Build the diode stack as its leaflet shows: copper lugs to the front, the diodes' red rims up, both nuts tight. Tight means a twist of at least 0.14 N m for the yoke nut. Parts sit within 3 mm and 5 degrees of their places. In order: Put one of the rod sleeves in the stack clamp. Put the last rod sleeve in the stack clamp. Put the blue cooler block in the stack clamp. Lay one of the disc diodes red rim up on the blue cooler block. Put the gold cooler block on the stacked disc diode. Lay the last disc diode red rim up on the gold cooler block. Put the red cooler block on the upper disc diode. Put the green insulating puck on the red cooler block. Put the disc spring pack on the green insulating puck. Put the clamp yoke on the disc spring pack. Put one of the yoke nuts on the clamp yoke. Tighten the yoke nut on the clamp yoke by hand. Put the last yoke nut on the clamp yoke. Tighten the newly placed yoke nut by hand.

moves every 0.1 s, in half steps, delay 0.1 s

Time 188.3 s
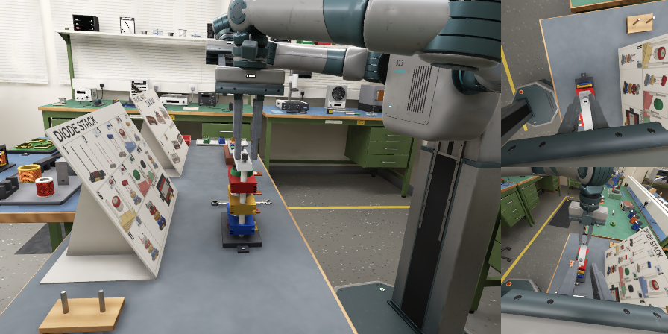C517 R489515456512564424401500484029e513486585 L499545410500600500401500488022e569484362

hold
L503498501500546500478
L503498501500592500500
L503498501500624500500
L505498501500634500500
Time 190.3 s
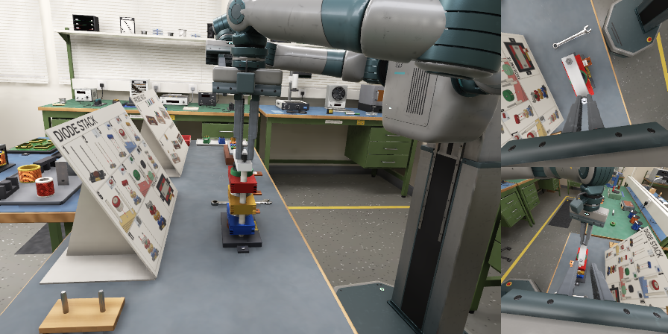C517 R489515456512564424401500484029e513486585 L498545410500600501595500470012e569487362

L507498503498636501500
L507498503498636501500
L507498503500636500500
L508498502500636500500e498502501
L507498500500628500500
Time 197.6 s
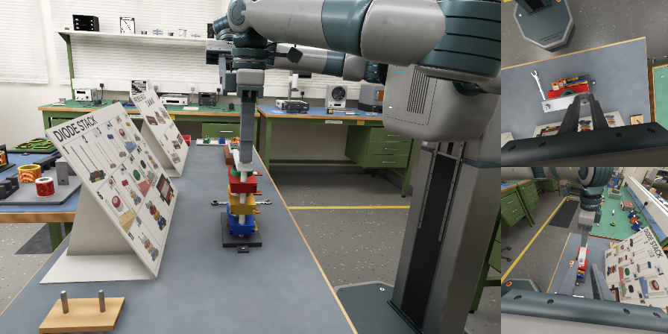C517 R489515456512564424401500484029e513486585 L499545410500600500526500403022e569488362

L503498501500366500500
L503498501500366500500
L503498501502366499500e496492505
L501498502500366500500
L502496499500366500500
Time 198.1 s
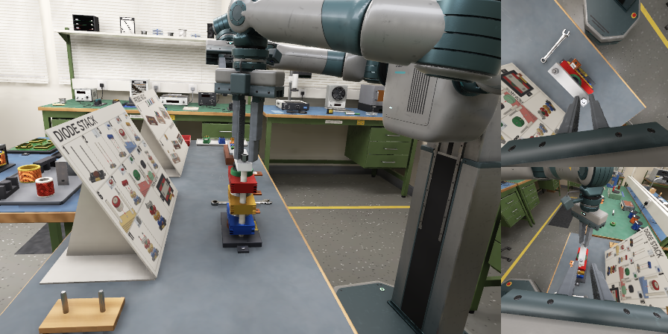C517 R489515456512564424401500484029e513486585 L499545410500600500596500473022e569487362

L501496502500366500500
L503498501501366502500
L503498501500366500500
L503498501500368500500
L503498501500366500500
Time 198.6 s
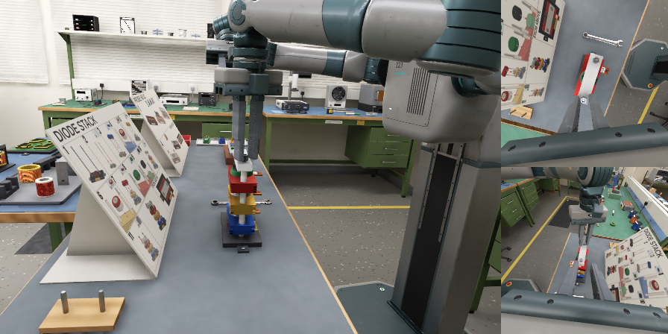C517 R489515456512564424401500484029e513486585 L499545410500600500572500569022e569486362

L501498502500366500500
L503498501500366500500
L503498501500366500500
L503498501500366500500
L503498501500366500500e496492505
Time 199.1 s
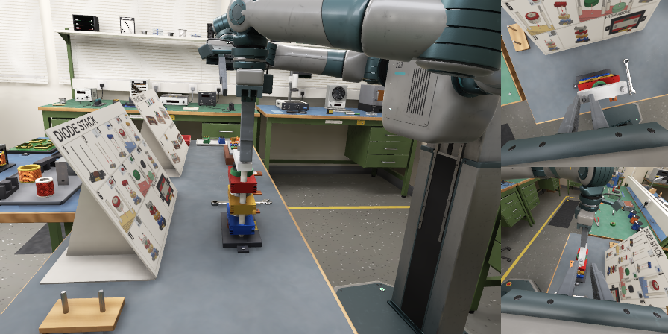C517 R489515456512564424401500484029e513486585 L499545411500600500477500597022e569486362

L503498501500366500500
L503498501500366500500
L501498502500366500500
L500498500500368500500
L500498500500368500500
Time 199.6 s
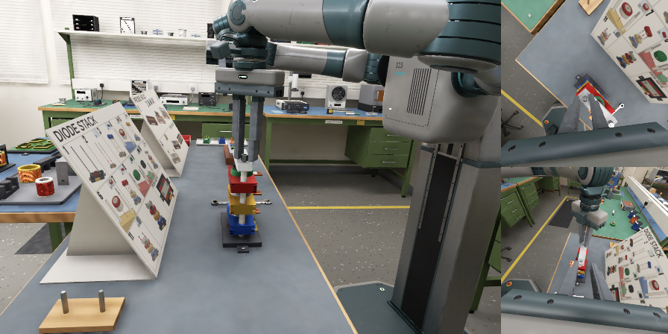C517 R489515456512564424401500484029e513486585 L499545411500600500404500529022e569484362

L503498501500370500500
L503498501500402500500
L503498501500450500478
L503498501500520500500
L505498501500580500500
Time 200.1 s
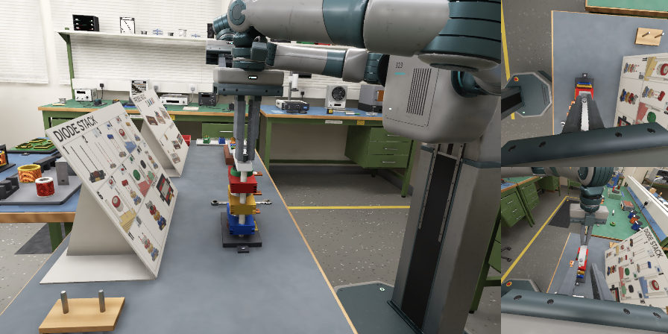C517 R489515456512564424401500484029e513486585 L498545410500600500404500472012e569484362

L505498501500618500500e498502501
L505498501500632500500
L505498501500636500500
L505498501500636500500
L505498501500636500500
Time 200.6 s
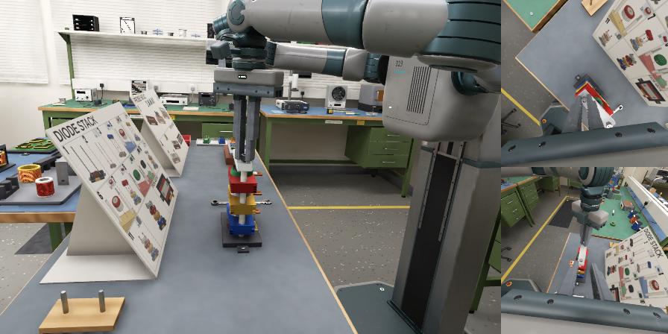C517 R489515456512564424401500484029e513486585 L498545410500600500422500562012e569485362

L505498501500636500500
L505498501500636500500
L505498501500636500500
L505498501500636500500
L505498501500636500500e496502505
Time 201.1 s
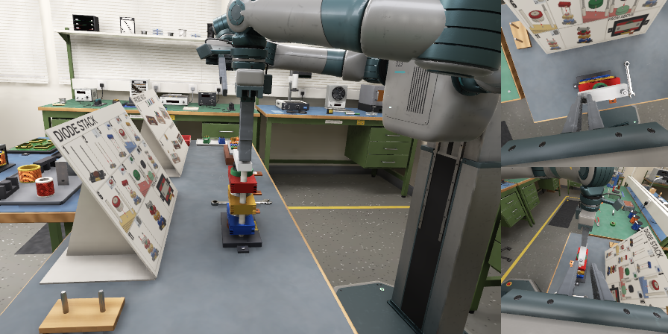C517 R489515456512564424401500484029e513486585 L498545410500600500514500599012e569486362

L505498501500638500500
L505498501500638500500
L505498501500636500500
L505498501500636500500
L505498501500636500500
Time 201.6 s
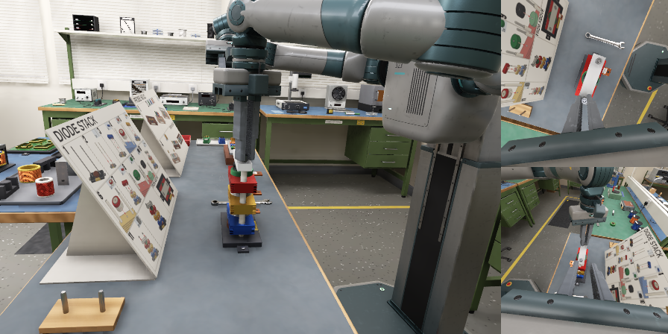C517 R489515456512564424401500484029e513486585 L498545410500600500592500538012e569487362

L505498501500636500500
L505498501500636500500e498502501
L505498501500636500500
L505498501500636500500
L505498501500636500500
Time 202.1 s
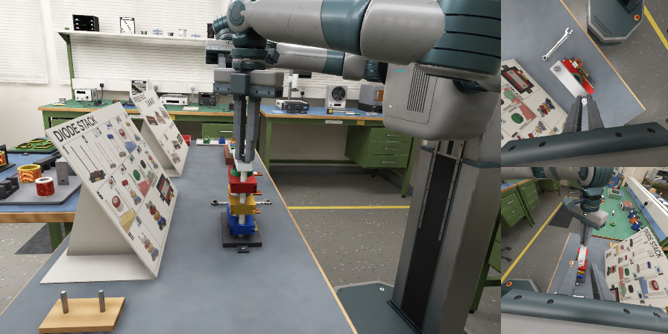C517 R489515456512564424401500484029e513485585 L498545410500600501580501440012e569487362

L505498501498638501500
L505498501498638501500
L505498501498636501500
L505498501500606500500
L505498501500562500510
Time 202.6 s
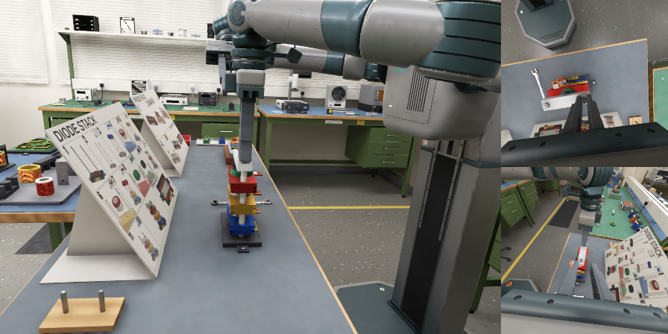C517 R489515456512564424401500484029e513485585 L498545410499600501493501400012e569488362

L505498501500496500500
L505498501499434498500
L503498501499392498500e498496504
L503498501500372500500
L500498500500368500500
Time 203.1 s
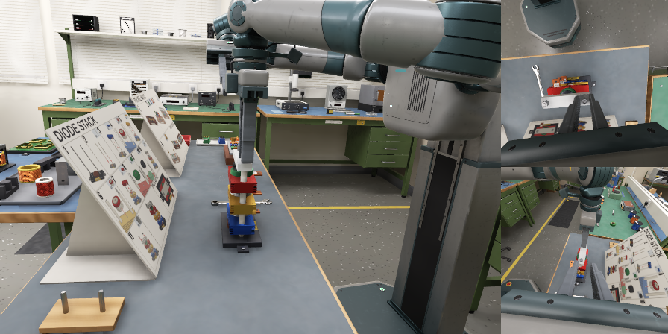C517 R489515456512564424401500484029e513486585 L499545410500600500537500407022e569488362

L503496501500366500500
L503498501502366499500
L503498501502366499500
L503498501500366500500e496496505
L503498501500366500500
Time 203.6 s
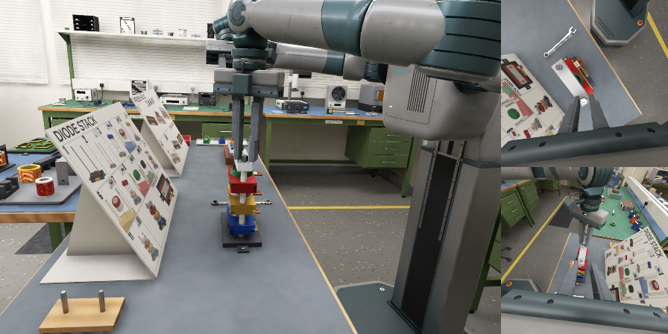C517 R489515456512564424401500484029e513486585 L499545410500600500599500485022e569488362

L501498502500366500500
L501496502500366500500
L503498501500366500500
L503498501500366500500e498494504
L503498501501366502500
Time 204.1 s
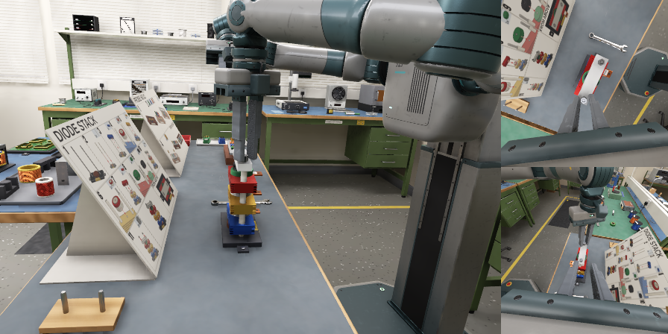C517 R489515456512564424401500484029e513486585 L499545411500600500563500578022e569487362

L501496502501366502500
L503498501500366500500
L503498501500366500500
L503498501500368500500
L503498501500368500500
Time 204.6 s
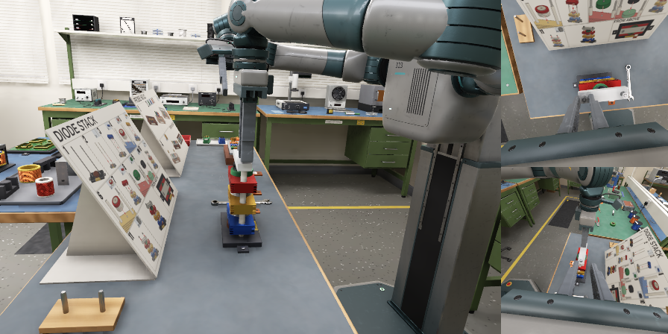C517 R489515456512564424401500484029e513486585 L499545411499600500465500594022e569486362

L503498501502366499500
L503498501502366499500
L503498501500366500500e494490506
L503498501500366500500
L501498502500366500500
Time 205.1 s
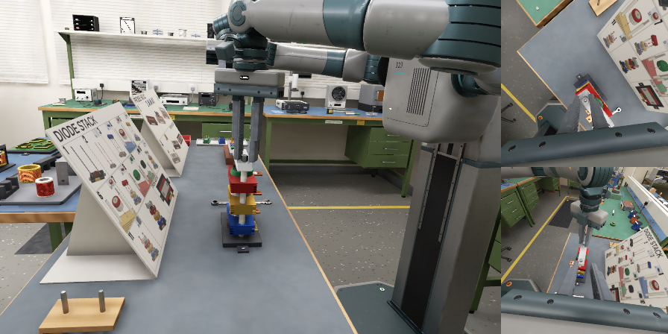C517 R489515456512564424401500484029e513486585 L499545411500600500402499517022e569484362

L503498501500386500500
L502498499500430500500
hold
hold
hold
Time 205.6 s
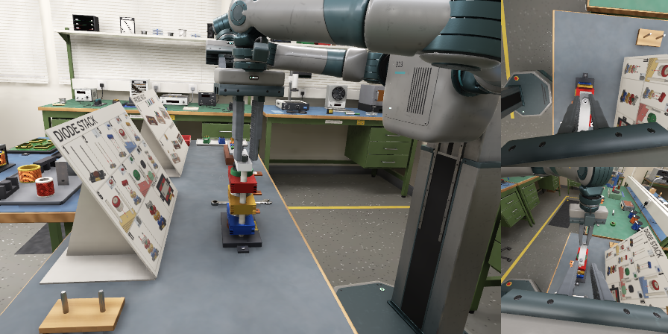C517 R489515456512564424401500484029e513486585 L499545410499600500406499466022e570484362

hold
L501498502500546500478
L501498502500592500500
L507498503499626498500
L507498503500634500500
L507498503500636500500
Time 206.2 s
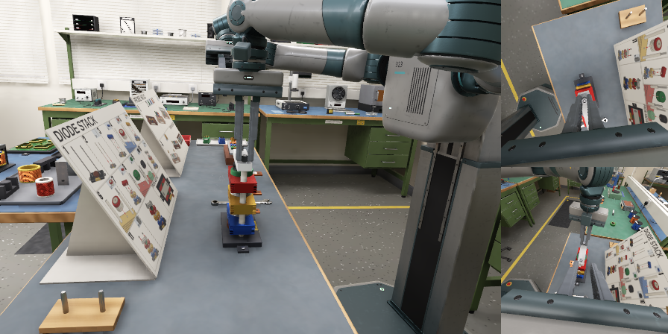C517 R489515456512564424401500484029e513486585 L498545410500600500402500520012e569485362

L507498503500636500500
L507498503500636500500e494500506
L507498503500636500500
L507498503500636500500
L507498503500634500500
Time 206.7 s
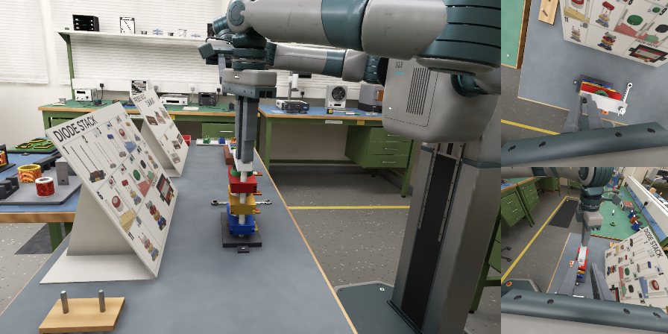C517 R489515456512564424401500484029e513486585 L498545410499600500468500595012e569485362

L508498502500634500500
L507498500500636500500
L507498500500636500500
L507498500500636500500
L507498500498636501500e497502502
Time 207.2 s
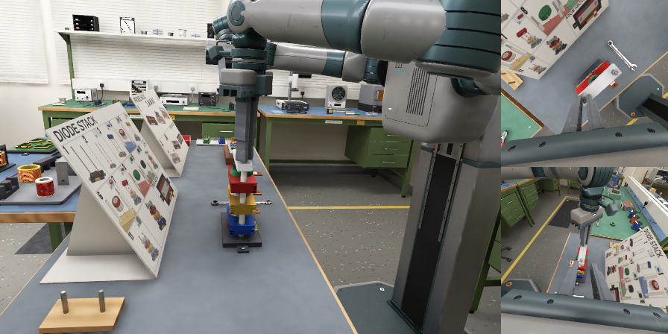C517 R489515456512564424401500484029e513486585 L498545411499600501565500576012e569487362

L507498500498636501500
L507498500498634501500
L507498500499634498500
L507498500497636499500
L507498500497636499500
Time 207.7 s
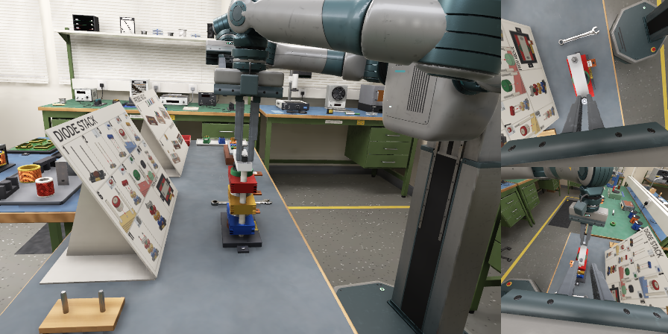C517 R489515456512564424401500484029e513486585 L498545411499600501599501483012e569488362

L505498501497636499500
L505498501500634500500
L504498500500636500500
L504498500500636500500
L504498500498632501500
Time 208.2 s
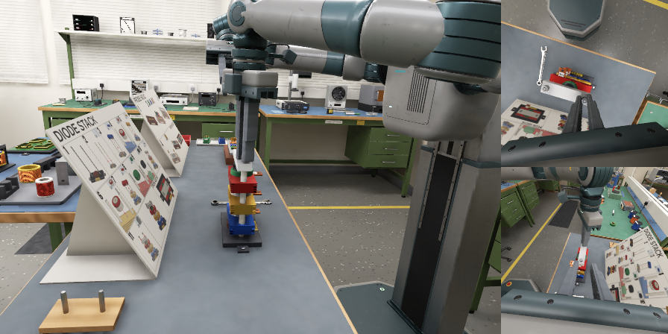C517 R489515456512564424401500484029e513486585 L498545410500600501535501406012e569489362

L505498501498598501500e494496506
L505498501498550501510
L505498501500482500500
L505498501500422500500
L503498501500384500500
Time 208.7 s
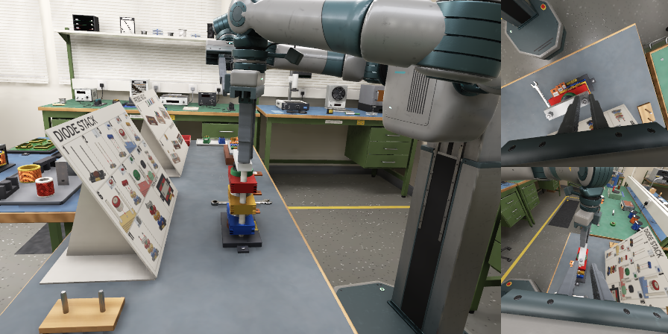C517 R490515456512564424401500484029e513486585 L499545410499600501494500400022e569488362

L501498502500370500500
L501498502502368499500
L501498502502366499500
L503498501502366499500
L503498501500366500500e496492505
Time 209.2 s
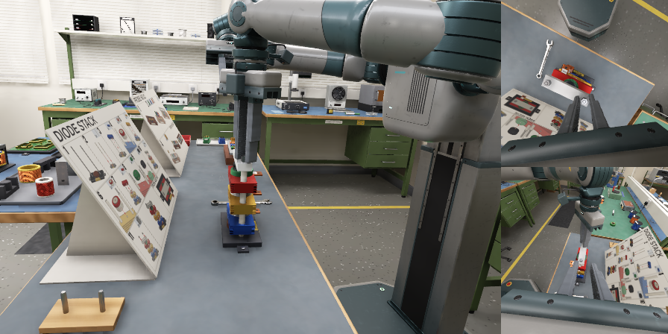C517 R489515456512564424401500484029e513486585 L499545411500600500581501441022e569488362

L503498501500366500500
L502496499500366500500
L503496501500366500500
L503498501500366500500
L503500501500366500500
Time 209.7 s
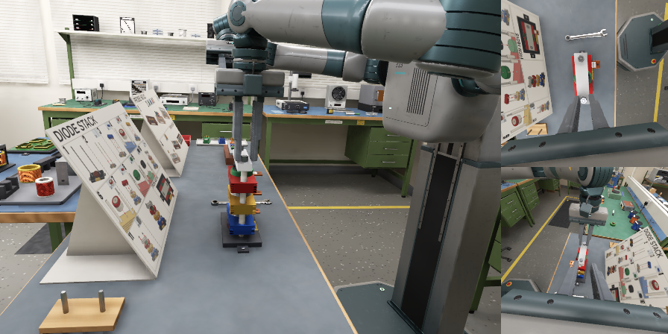C517 R489515456512564424401500484029e513486585 L499545410500600500592500540022e569487362

L501498502500366500500
L501498502500366500500
L501498502501366502500
L503498501501366502500e500496500
L502498499500366500500
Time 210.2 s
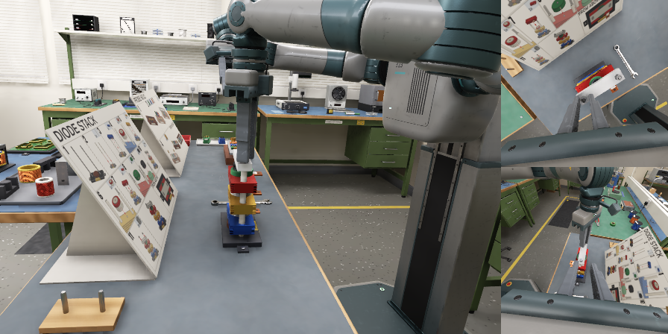C517 R489515456512564424401500484029e513486585 L499545411500600500512500599022e569486362

L502498499502368499500
L503498501502368499500
L503498501500366500500
L503498501500366500500
L503498501500366500500e494492506
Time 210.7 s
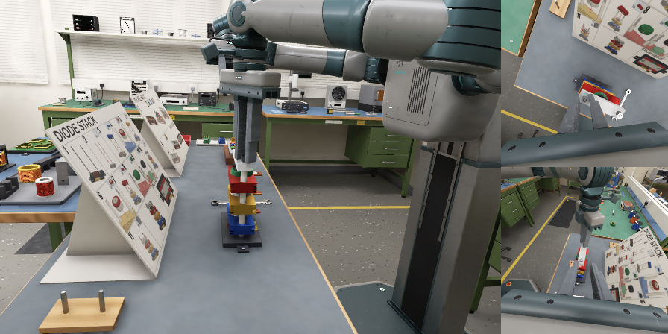C517 R489515456512564424401500484029e513486585 L499545410500600501421499561022e569486362

L503498501500366500500
L503496501500366500500
L503498501502396499500
L503498501502440499478
L503498501500506500500
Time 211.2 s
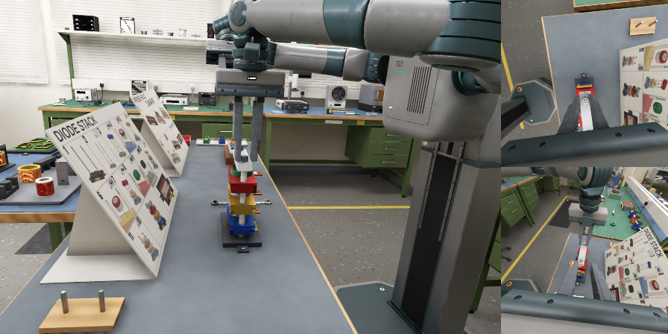C517 R489515456512564424401500484029e513486585 L499545410499600501404500472022e570484362

L505498501499570498500
L505498501498614501500
L505498501500634500500
L505498501500640500500
L505498501500640500500e492500507
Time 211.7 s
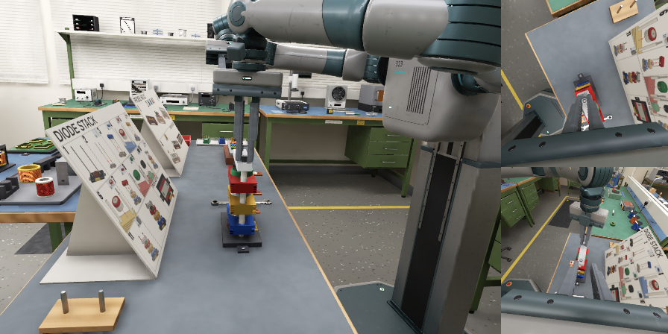C517 R489515456512564424401500484029e513486585 L498545410499600501405499533012e569486362

L505498501498640501500
L505498501498638501500
L505498501498638501500
L505498501500640500500
L505498501500640500500
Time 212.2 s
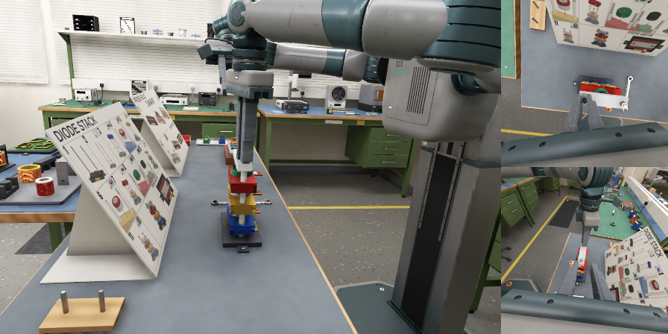C517 R489515456512564424401500484029e513486585 L498546410499600500482500598012e569486362

L505498501500640500500
L507498500500640500500
L507498500498640501500
L507498500498640501500
L505498501498638501500
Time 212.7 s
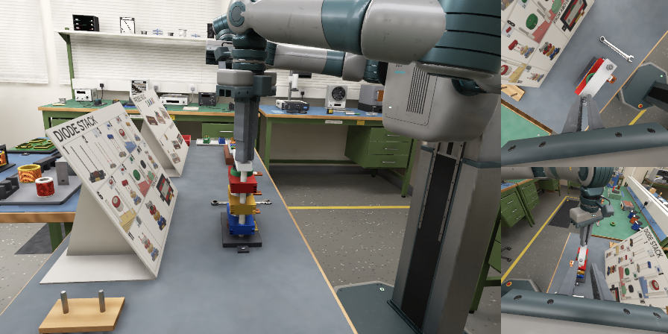C517 R489515456512564424401500484029e513486585 L498546410499600501578500563012e569487362

L505498501499638498500e496502505
L505498501497640499500
L505498501497640499500
L505498501498640501500
L505498501500624500500
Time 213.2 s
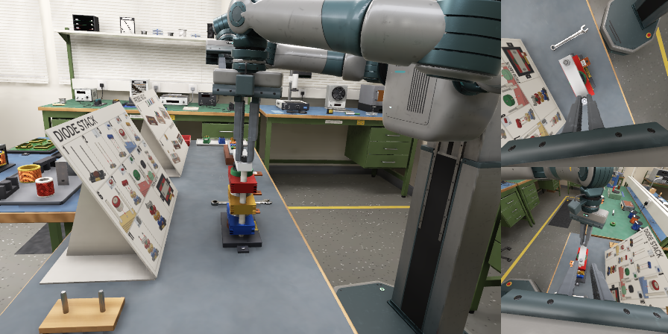C517 R489515456512564424401500484029e513486585 L498546410499600500593501463012e569488362

L505498501500602500500
L505498501500584500500
L505498501500576500500
L505498501498572501500
L505498501498572501500
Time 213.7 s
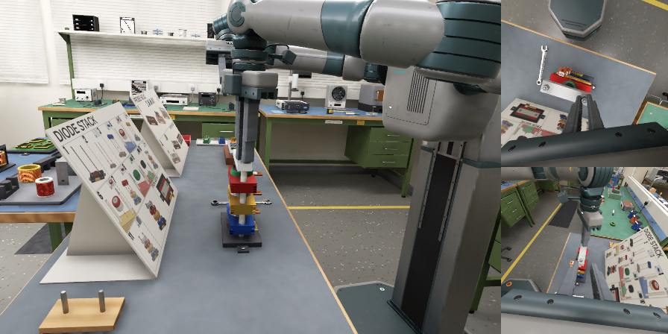C517 R489515456512564424401500484029e513486585 L498546410500600501546501411012e569489362

L505498501500558500500
L505498501499536498500
hold
hold
hold
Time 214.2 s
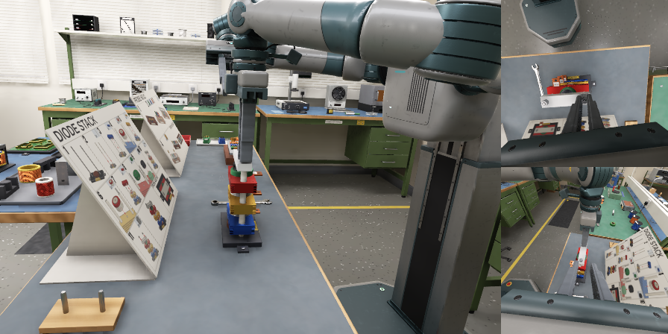C517 R489515456512564424401500484029e513486585 L498546410499600500518500402012e569489362

L505498501500504500517
hold
hold
hold
L500496500
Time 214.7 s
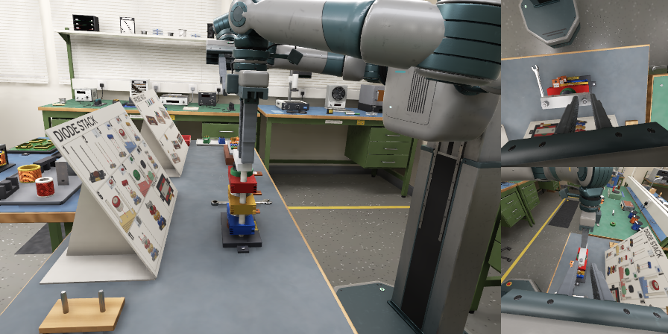C517 R490515456512564424401500484029e513486585 L499546411499600500517500401029e569489362

L501486502
L503472501
L503448501499502505500e501468502
L503430501498500515500
L505412501494500532500
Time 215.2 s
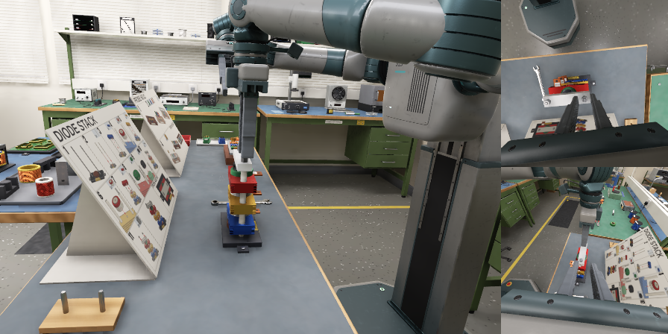C517 R489515456512564424401500484029e513486585 L499540410498600500516500401029e570484362

L513406502491500550540
L521404504487500559540
R503498501 L532406506487500564526
L546416510489500563500
L557430512488500561500
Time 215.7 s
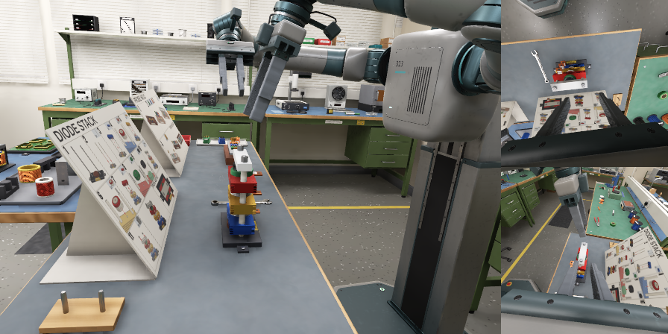C517 R490515456512564424401500484029e513486585 L503520411459591491517498401070e584477351

L559448513491500555500
L555464514492502545500
L543478509494502532500
L527486507496500521500
L514492503
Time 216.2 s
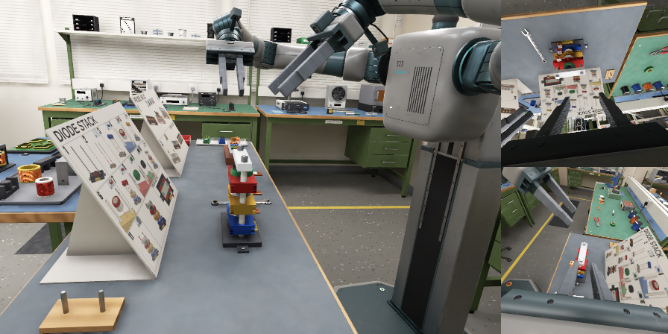C517 R490515456512564424401500484029e513486585 L514510413429569486517497401070e593477345

hold
hold
hold
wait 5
L503498498500504500500
L505496492498508501500
